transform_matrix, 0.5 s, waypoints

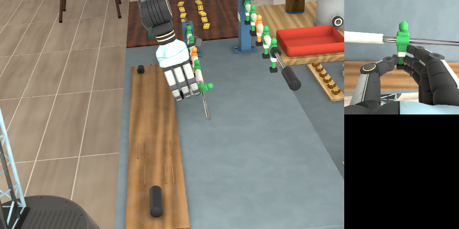R 704 -32 110, 27 -6 -96, 14 -98 11, 7, tips 0 -18 174, 30 17 178, 0 12 178, -30 15 177. Camera 853 -1587 873, -11 87 -48, 99 9 -8
matrix: 0.952 0.141 0.272 0.704 0.164 -0.984 -0.064 -0.032 0.258 0.106 -0.960 0.110; gripper: 0.007; thumb: 0.000 -0.018 0.174; index: 0.030 0.017 0.178; middle: 0.000 0.012 0.178; ring: -0.030 0.015 0.177

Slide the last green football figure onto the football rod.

matrix: 0.951 0.154 0.270 0.700 0.176 -0.983 -0.058 -0.001 0.256 0.102 -0.961 0.110; gripper: 0.000; thumb: 0.000 0.018 0.154; index: 0.030 -0.008 0.166; middle: 0.000 -0.013 0.165; ring: -0.030 -0.006 0.168
